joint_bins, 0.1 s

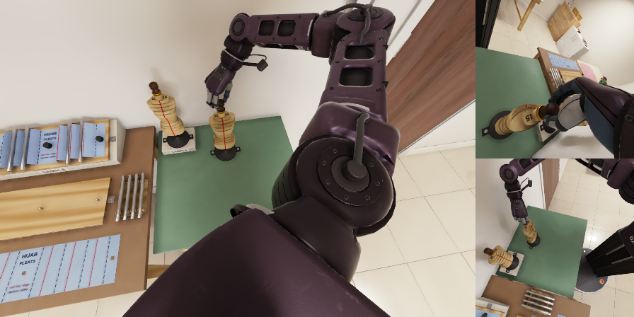R joints 94 78 -108 87 130 -66 -93, 428 -358 293, 11 -1 -99, 6 100 0, 21, tips 12 23 104, 20 56 105, 6 57 105, -9 34 54, -18 33 48. Torso joints 771. Base. Head -49 61. Camera 94 -54 734, 32 -37 -87, -76 -65 0

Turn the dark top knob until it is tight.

128 136 128 142 108 148 177 21 128 129 128 128 128 128 128 128 128 128 128 128 128 128 127 128 128 128 128 128 128
